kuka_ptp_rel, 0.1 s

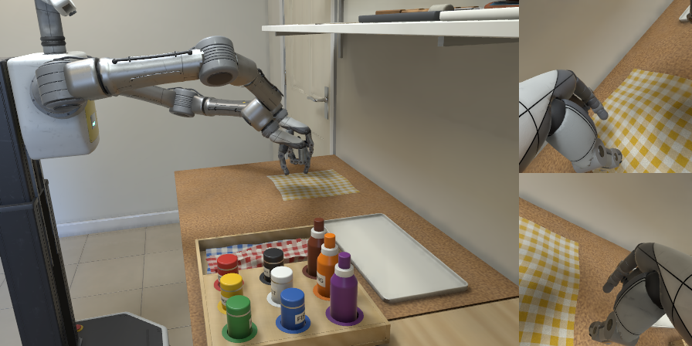R joints 95 28 -107 71 -117 66 -78, 748 -88 103, 7 -8 -99, 89 -45 10, 29, tips 13 20 134, 16 82 136, 7 47 80, -11 43 72. L joints 61 30 -56 73 49 -51 27, 825 82 103, 7 -8 -99, -88 46 -10, 29, tips 13 -20 134, 16 -82 136, 7 -47 80, -11 -44 71. Torso joints 734. Base. Camera 298 -1429 568, 22 92 -32, 97 -25 -4

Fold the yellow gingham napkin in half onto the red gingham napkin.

R: PTP_REL {A1 -0.67, A2 -0.20, A3 0.47, A4 -2.13, A5 0.64, A6 -2.29, A7 -3.73}
R: GRIP(31.8)
R: SET_thumb({thumb_x -0.2, thumb_y -1.4, thumb_z 0.0})
L: PTP_REL {A1 -0.04, A2 -0.31, A3 0.01, A4 -0.62, A5 -1.52, A6 -1.04, A7 2.21}
L: GRIP(32.0)
L: SET_thumb({thumb_x -0.2, thumb_y 1.4, thumb_z 0.0})
